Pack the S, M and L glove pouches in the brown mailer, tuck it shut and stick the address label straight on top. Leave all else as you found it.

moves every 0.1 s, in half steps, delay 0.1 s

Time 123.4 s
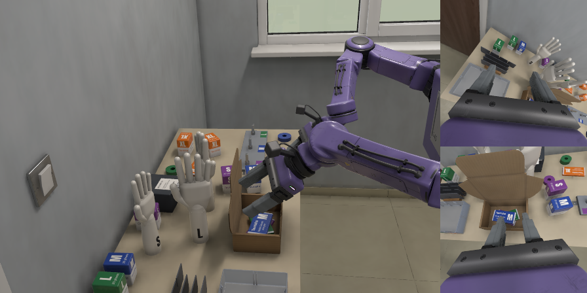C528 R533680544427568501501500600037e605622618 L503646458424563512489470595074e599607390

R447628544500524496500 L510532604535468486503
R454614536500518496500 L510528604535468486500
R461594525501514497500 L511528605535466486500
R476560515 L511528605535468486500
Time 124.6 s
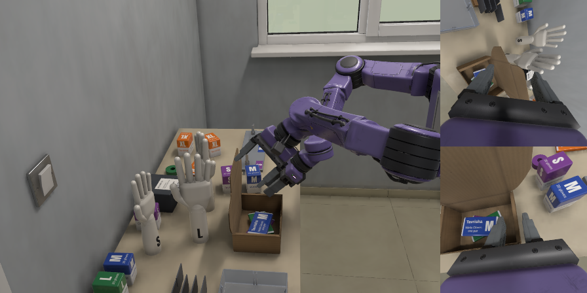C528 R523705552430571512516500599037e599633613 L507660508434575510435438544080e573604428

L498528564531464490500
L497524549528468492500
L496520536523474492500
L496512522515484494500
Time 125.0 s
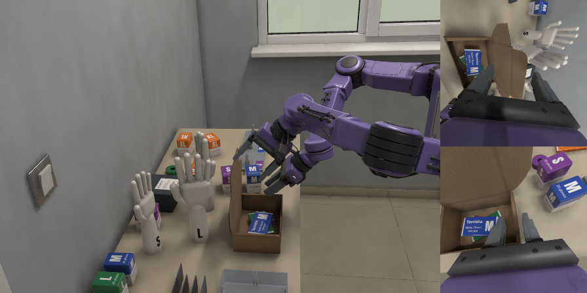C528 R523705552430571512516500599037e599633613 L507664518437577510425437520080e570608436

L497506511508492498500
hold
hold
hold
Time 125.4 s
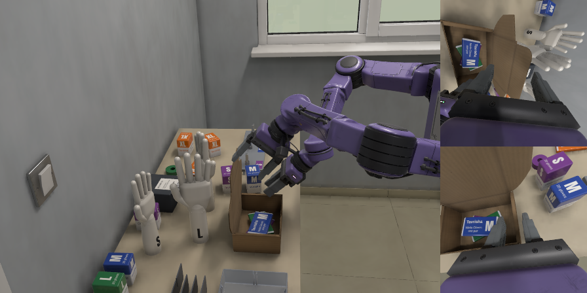C528 R523705552430571512516500599037e599633613 L506665521438578510423437513080e570609437

R490526503 L483520502
R480552506500498500500 L466542504499498498500
R473572505 L454558507
R472572506500498500472 L455560508499498498470
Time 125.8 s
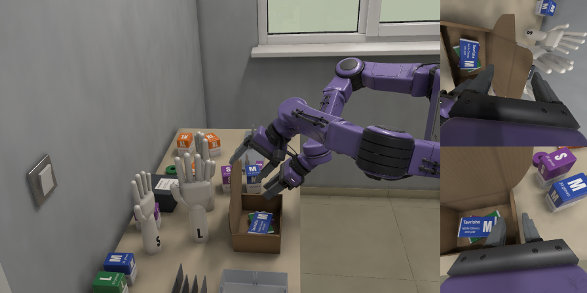C528 R520711553430571511516500599037e598637611 L502670521438578510423437512080e568613440

R480552504 L469540505
L488522502500500500460
L498516501501500497470
L498526501500500496478
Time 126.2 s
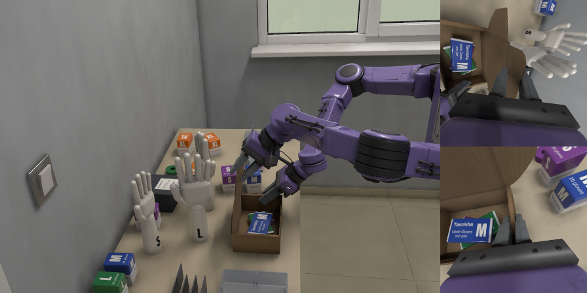C528 R518715553429570511515500599013e598640609 L500671522436577510424436511025e568615442

R496520500498500496495 L496526500500500500500
L496524500499500507500
L500516500501500520500
L502518499504500529500
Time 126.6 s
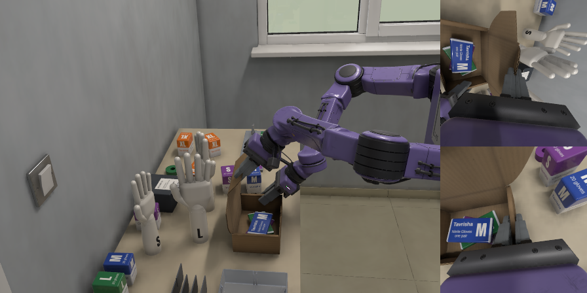C528 R518716553430570510515500599013e598640610 L500673521431572510429430511004e568615441

L500518500505500538500e499514485
L500520500506500542500e496528484
L500520500507500546500e494544485
L498518501508500548500e492564486
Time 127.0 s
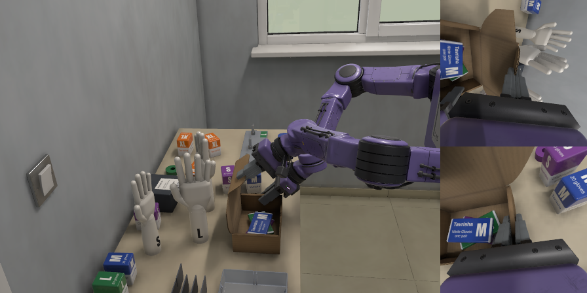C528 R518716553430570510515500599013e598640610 L501674521418555512445417508003e567618438

L498518501508500550500e493572488
L498516501508502550500e494580489
Re498504496 L498514501508502550500e500588491
Re502512499 L498514501508502550500e503598494
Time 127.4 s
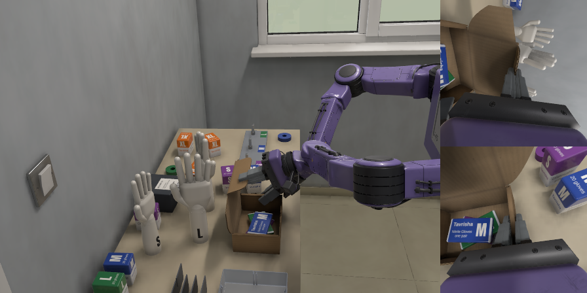C528 R518716553430571510515500599013e598639610 L502676521405527515474404504004e566630436

L498514501509500552500e509604495
L496512502508500553500e516614500
L496512502509500554500e525620500
L496510505509500554500e541636501
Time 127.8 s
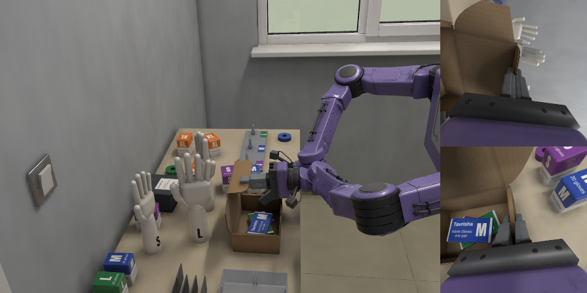C528 R518716553430571510515500599013e598640610 L502677521401498515502400500005e568647436

L498508505509502552500e564662502
L498506505507502544500e599686506
L497510495505500531500e594654506
Le566596505
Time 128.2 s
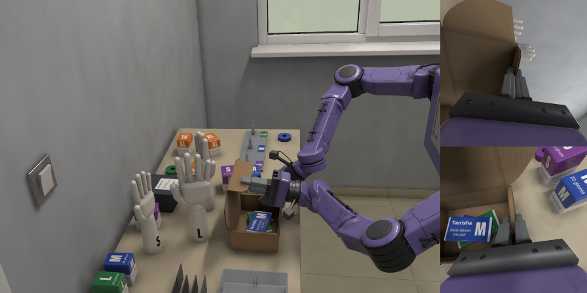C528 R518716553430571510515500599013e598640610 L502678523404478516522402496005e580673436

L493508488500498509500
hold
hold
hold
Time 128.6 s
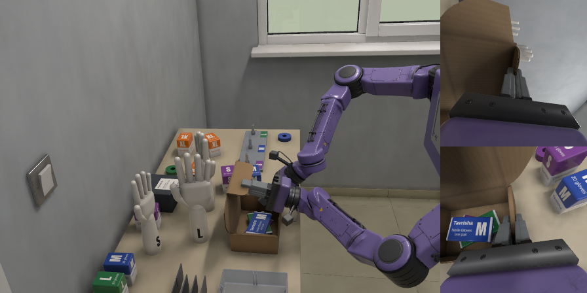C528 R518716553430571510515500599013e598640610 L502679521404475515525403496005e584678436

L502498499499498489510
L510496497497498477524
L520496496494498463500
R497516504502500499523 L529494496492500455509
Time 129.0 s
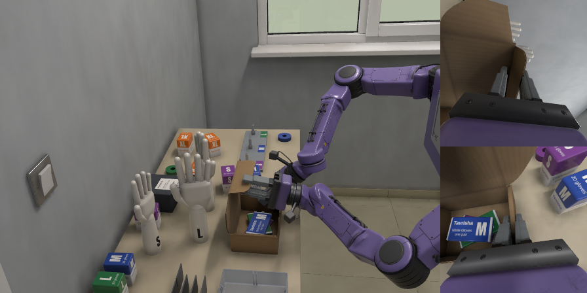C528 R518716553430571510515500599013e598640610 L504678521402487515512401498038e584678434

L543488495492500450500
L551484493490502451506e500492475
L549484490483508459500
L541486487475514470505
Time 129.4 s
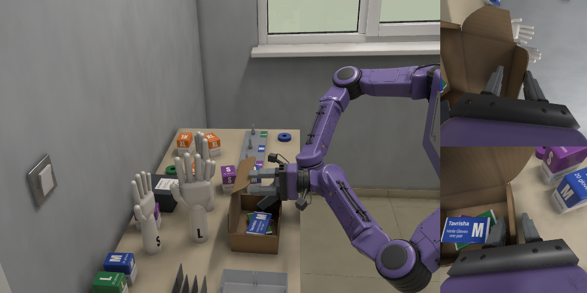C528 R517718553430571511515500599036e598641609 L510676520402511516489401503044e584676430

L526492484467520481500
R502494499 L513498482462526488505
R511472499 L506502481459528495500
R521444498500498500509 L504500482458530498505
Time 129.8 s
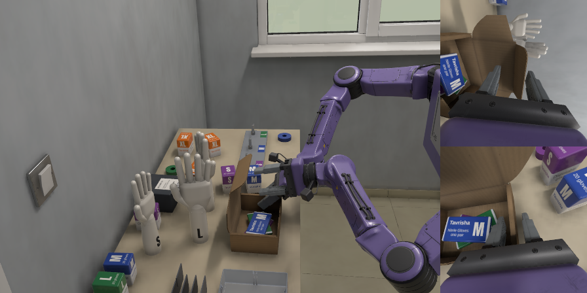C528 R518716553430571511515500599038e598640610 L513675517406525525483405528059e583671422

R520422503500490500500 L504500482459530499500
R508416511499478498512 L503500480460532501504
R491420521500468496500 L499502480461532503500
R479426525499460494512 L496504480461534503505
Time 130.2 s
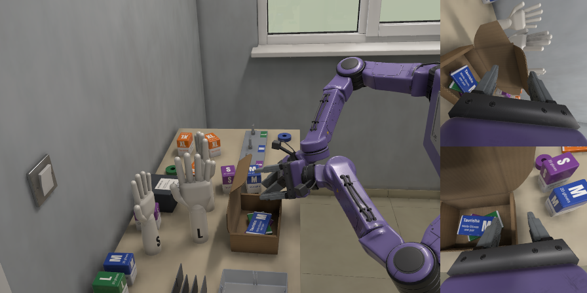C528 R520704554430571504506500600057e602633616 L514675514411530534489413548064e583665414

R474430528501454493500 L494504480462534502500
R473434526501452493511 L491504480462534502504
R476438524501452493500 L489504479462534502500
R478442523500454496506 L488506477464536501505
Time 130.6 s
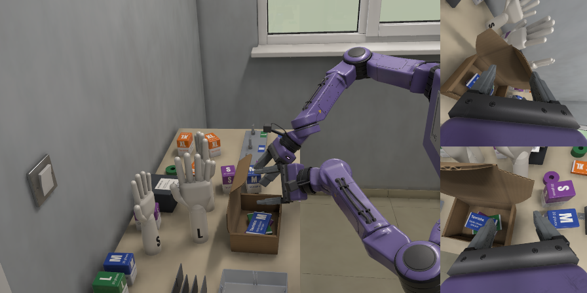C528 R516694558434574488480499598080e608627622 L513676511418537543501425567073e583657407

R481448519500454496500 L486508478464536501500
R483452516501452497500 L486506478464536501504
R486460512501452497500 L486506478464536501500
R487468509502452499500 L483506477467538502500
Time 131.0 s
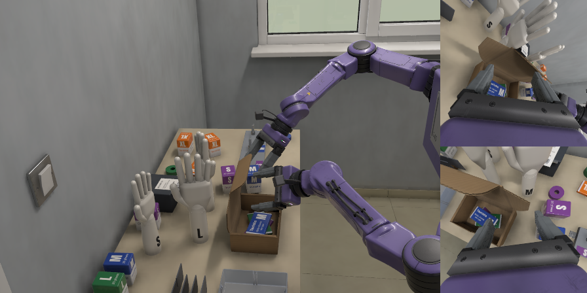C528 R513685562443576470453499588086e611623624 L510677507428547551518442580082e584650403

R486482503500458500500 L483506477467538502500
R486494499500466500500 L482508475467538502504
R490502494500478500500 L483508477467538502500e495462496
R495502496500488500500 L483508477467540502500e495466498
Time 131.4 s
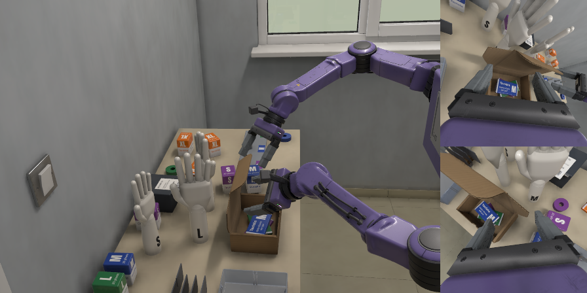C528 R511684562448576461439499579086e611625624 L508678504437555555534456583086e583642401

L484508479467540502500
L485508481467540502500
R500500500 L486508482468540504500
L486510482470540503500
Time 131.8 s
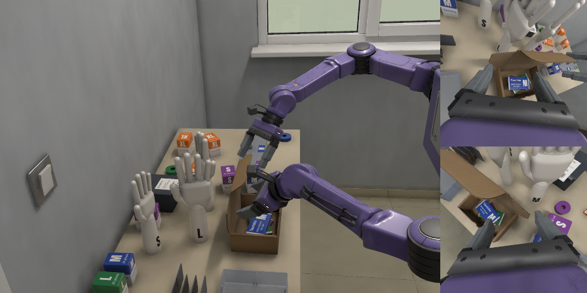C528 R511684561449576460437499578086e610625624 L505680500450566556555474579086e582637402

L485512485471542504500
L486512487470542507500
L488512490472542511500
L489514492473542512500
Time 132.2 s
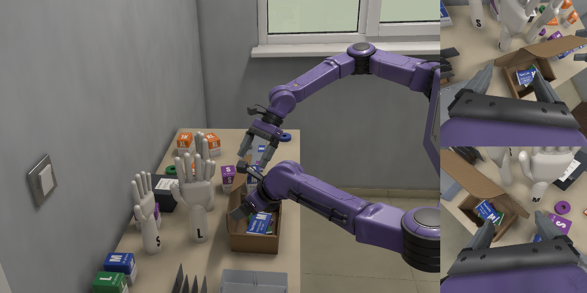C528 R511684561449576460437499578086e610625624 L502682498460573555573488568086e580635404

L491514496476538510500
L492512498480530509500
L495506498488520507500
L497504499
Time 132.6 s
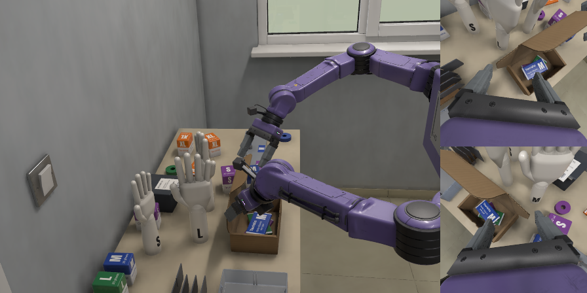C528 R511684561449576460437499578086e610625624 L501684498466577554583498556086e577634407

hold
L500500500
hold
hold
R491516491500502500500 L490514510500502500500
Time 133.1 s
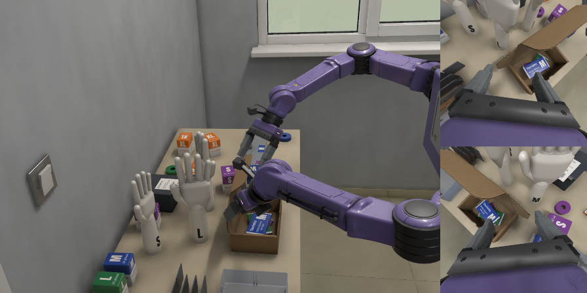C528 R511684561449576460437499578086e610625624 L501684498466577554584499555086e577634407

R482530483501504502500 L479530520501504502500
R473546476 L473546530
R468550474 L472550533
R471542479 L479542529
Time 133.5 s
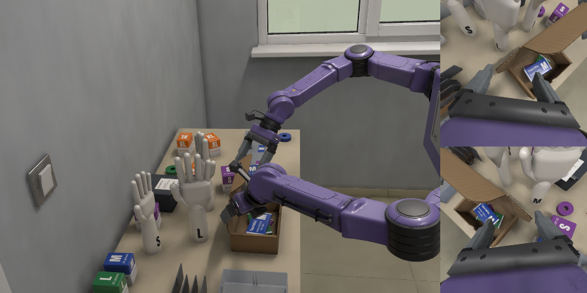C528 R506691558448576461438499579086e606627620 L497691502467577555585499553086e575637412

R480528484499500503485 L487530523499500503486
R491514491 L495516512
R499506498500500500467 L499508503500500500473
R504504503500500500500 L504502498500500500500
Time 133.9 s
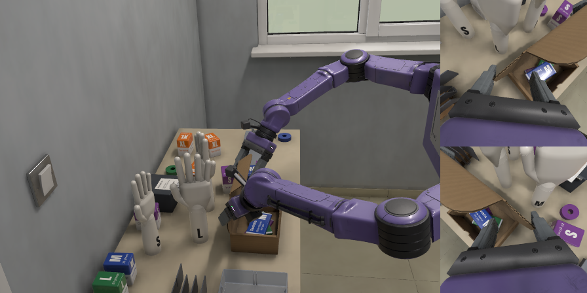C528 R505693558447576461439498579048e604629618 L495693503465577554584500554048e573638415

R507502492500498500472 L509502504502502499472
R507502496 L508502502
R508502498500500500479 L506502499500500500479
R510500502500506500500 L509500495500496500500
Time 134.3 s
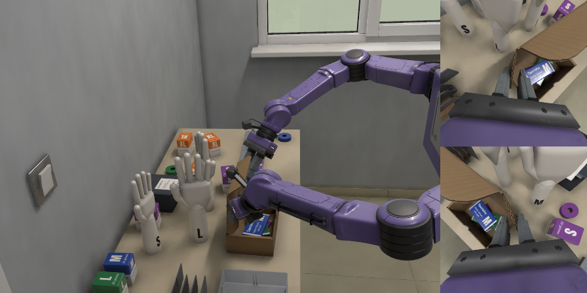C528 R506694557448576461438498579007e605629619 L496694503466577554584500554008e574638414

R510500502500514500500 L512498496500488500500
R509500500500524500500 L511500499502476499500
R507500496498534501500 L510500502502466499500
R504500495498542501500 L509500504501458497500
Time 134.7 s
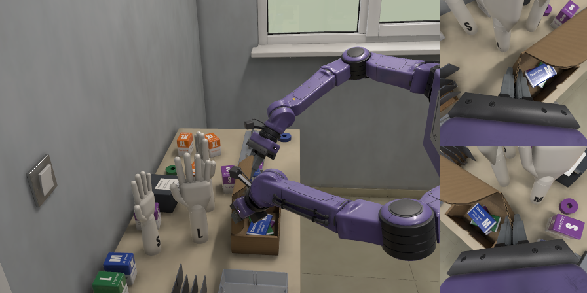C528 R507694557443576468450499586007e605627619 L498694503458577549577501564007e574637413

R505500493500544500500 L509500504501456497500
R502500492500546500500 L508500507503454496500e493498513
R503500489498546501500 L506500508502454499500
R502500490498548501500 L507500510502454499500
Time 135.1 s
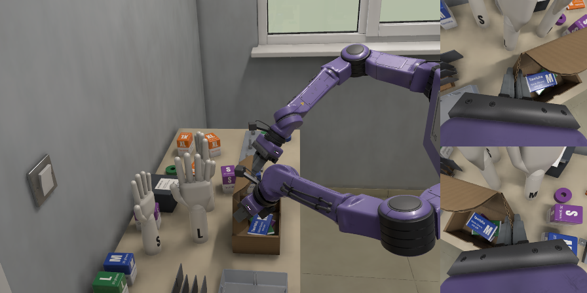C528 R508694555437576482472499596007e603624617 L499694504448577537558501581007e573636414

R502498490498548501500 L506500511502454499500
R501498488500546500500 L506500511502454499500
R499498489500546500500 L505500513502454499500
R499500489501546502500 L504500512502454499500
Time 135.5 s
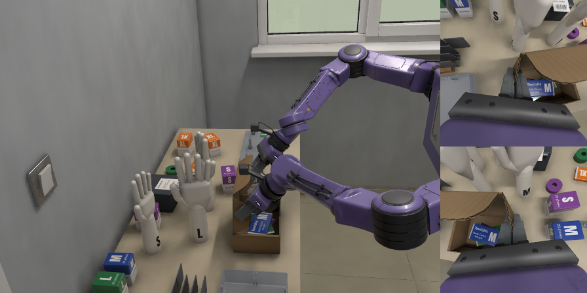C528 R508694554434575499498500600006e599623612 L500694505440577523535500593007e571635419

R500500487499546503500 L504500512502456499500
R500500487498546501500 L504500512500456500500
R499500489500542500500 L504500512500458500500
R500500491500530500500 L503500510500468500500
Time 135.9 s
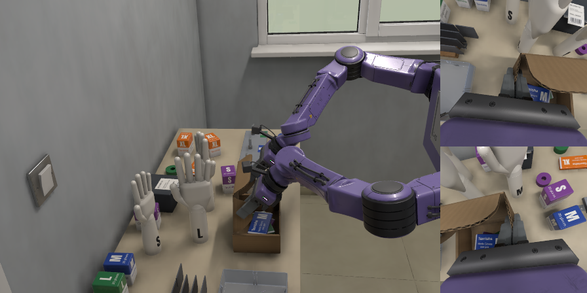C528 R508694552435575513520500598006e594623605 L500694507437577509515500599007e569634427

hold
hold
R502498499500502500500
hold
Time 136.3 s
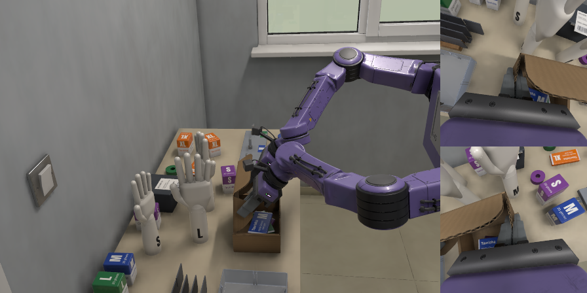C528 R508694552436575518527500596006e593622602 L501694508436577504507500600007e568633430

hold
R507504496502500512500 L507504501500496513500
R514510492503500528500 L514506501503492528500
R520514491505498538500 L522510502505490538500
R523516492505498543500 L526512502506490542500
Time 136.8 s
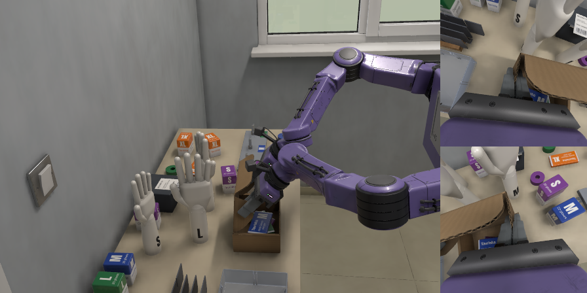C528 R510695551429567519528502596006e593623603 L502694507428569503503499600007e568634429

R522518495505498543500 L525512505506490542500
R522518495505498543500 L525512505507490544500
R520520496506498545500 L523514506507490544500
R520522496506496545500 L523514506506494545500
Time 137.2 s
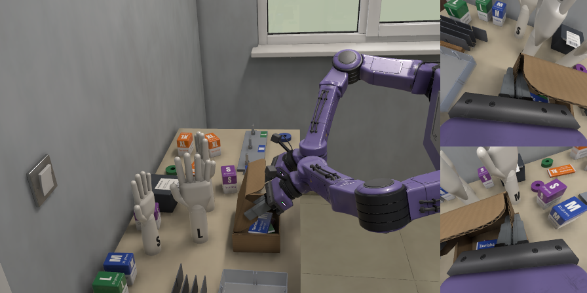C528 R512697551416551521527505596006e593626602 L505696507415553501498496600007e568637431

R518524495506496545500 L522516504506496545500
R518524495506496545500 L520518503506500545500
R516524496506496545500 L519520501504504546500e499532532
R517524498510492544500 L518520500499508546500e500530530
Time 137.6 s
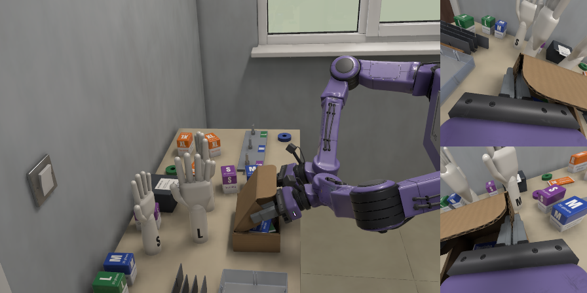C528 R515701551406528521524508597006e590631597 L509699508405531500497492600007e567640436

R514526501514488543500 L518522495495512546500e502530524
R514526504517484541500 L515520494491516543500
R511520503513488529500 L511514494492512532500
hold
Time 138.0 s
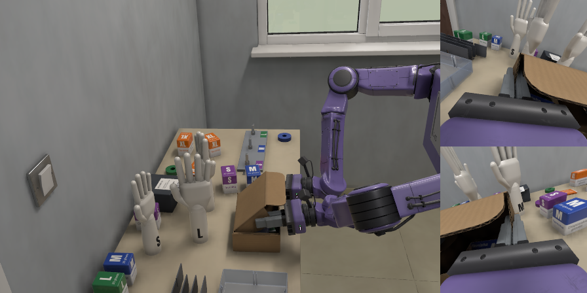C528 R517705551401503515515505599006e588637592 L511703507400505506506495600007e567645440

R503506501504498507500
hold
hold
hold
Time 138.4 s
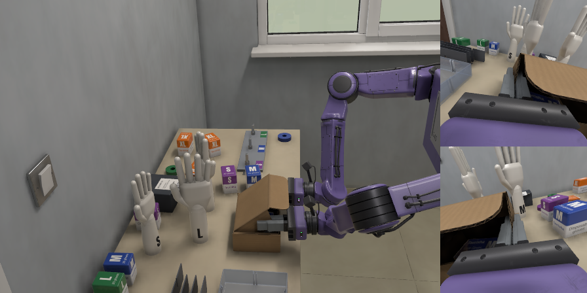C528 R518705551401499514514504599006e588638591 L512703506400502507507496600007e567645440

R500500500500500500516
hold
L500500500
hold
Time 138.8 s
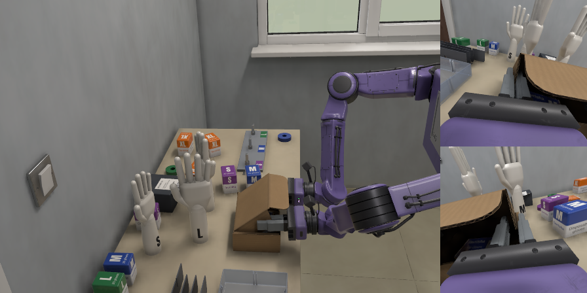C528 R518705551401500514514504599022e588638591 L512703506400502507507496600007e567645440

R520500499
R553502492
R584500496501500497503
R601494507500500496500
R589484539501500488509
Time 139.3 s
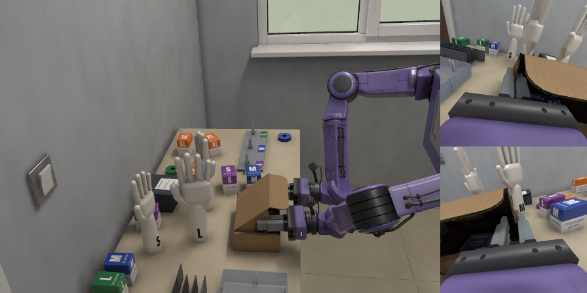C528 R528705551401501514514504599025e588636591 L512703506400502507507496600007e567645440

R556474579499500480500
R512462607498500471511
R476454617496500463500
R446452603495500457514
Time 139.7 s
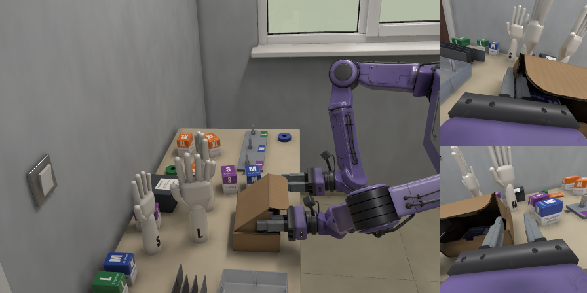C528 R533700565402514513514502599044e595624606 L512703506400502507507496600007e567645440

R425452576493500454500
R407456538494500451513
R396462497493498449500
R394474459493498449512
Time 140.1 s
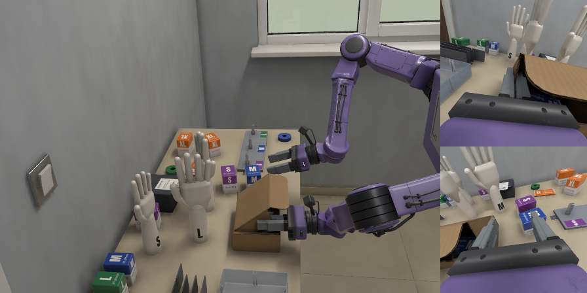C528 R522694574408536514515501599071e604613615 L512703507400502507507496600007e567645440

R399488425492498450500
R407502402492498450506
R415514387492498450500
R424526379493496449500
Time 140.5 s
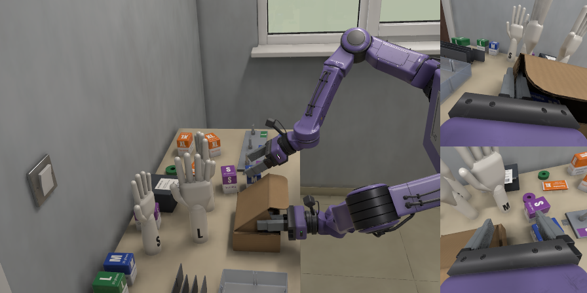C528 R505692564421560511514500599089e596608601 L512703507400502507507496600007e567645440

R433536375494496451500
R442550379494496451500
R450566386492496452500
R464578408493496456500
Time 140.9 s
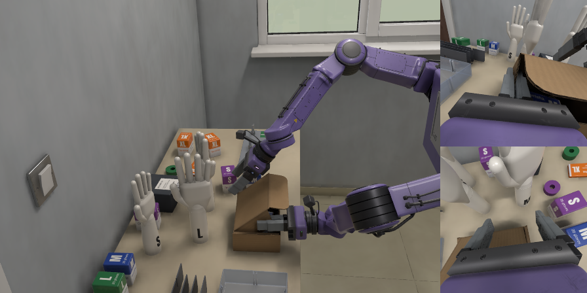C528 R493699543442581508512499599089e587618581 L512703506400502507507496600007e567645440

R480586436495496469500
R493574465497498481500
R501550486
hold
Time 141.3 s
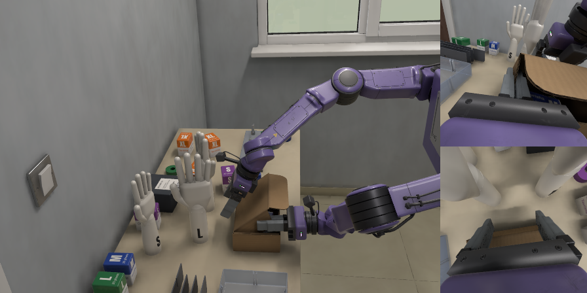C528 R490710535454589505511500599089e584632569 L512703506400503507507496600007e567645440

hold
hold
hold
R505502497500496500500
